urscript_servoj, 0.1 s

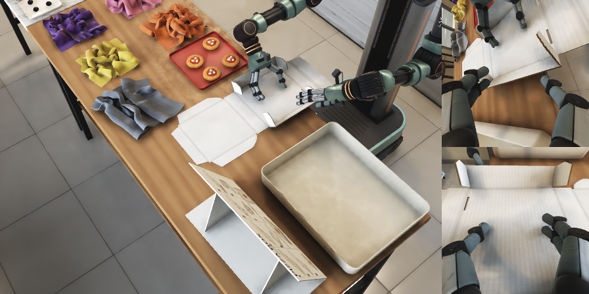R joints 25 -5 68 46 -86 1, 563 -12 821, 7 78 -63, 100 -3 8, 90, tips 0 -54 146, 12 52 147, -12 53 146. L joints 6 11 105 49 -82 -19, 524 143 872, 38 -63 -68, -76 22 -62, 88, tips 0 53 146, 12 -52 147, -12 -52 147. Torso joints 706. Base. Camera 1364 824 2133, -32 -47 -82, -81 59 -3
servoj([0.4402, -0.0931, 1.1799, 0.8046, -1.5080, 0.0218]) # right
rq_move(73) # right
set_thumb([0.000, -0.054, 0.146]) # right
set_index([0.012, 0.052, 0.147]) # right
set_middle([-0.012, 0.053, 0.146]) # right
servoj([0.1035, 0.1926, 1.8348, 0.8618, -1.4288, -0.3312]) # left
rq_move(78) # left
set_thumb([0.000, 0.053, 0.146]) # left
set_index([0.012, -0.052, 0.147]) # left
set_middle([-0.012, -0.052, 0.147]) # left
set_torso([0.706])
set_base([0.000, 0.000, 0.0000])

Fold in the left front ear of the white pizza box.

servoj([0.4275, -0.0959, 1.1533, 0.7804, -1.4721, -0.0080]) # right
rq_move(66) # right
set_thumb([0.000, -0.055, 0.146]) # right
set_index([0.012, 0.053, 0.147]) # right
set_middle([-0.012, 0.060, 0.147]) # right
servoj([0.1072, 0.1265, 1.8202, 0.7934, -1.4392, -0.3380]) # left
rq_move(76) # left
set_torso([0.705])
